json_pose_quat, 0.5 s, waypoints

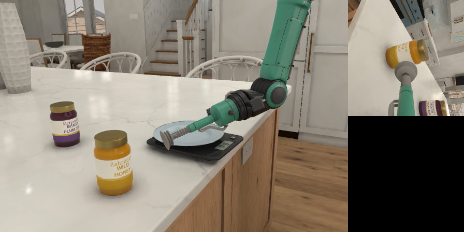R 477 535 1003, 59 76 -27, 36 5 93, 40. Camera 148 1043 1247, 49 -82 -30, -86 -50 -3
{"arm": {"position": [0.477, 0.535, 1.003], "rotation": [0.122, 0.353, 0.714, 0.592], "gripper": 0.040}}

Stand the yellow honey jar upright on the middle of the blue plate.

{"arm": {"position": [0.504, 0.576, 0.988], "rotation": [0.116, 0.350, 0.714, 0.595]}}
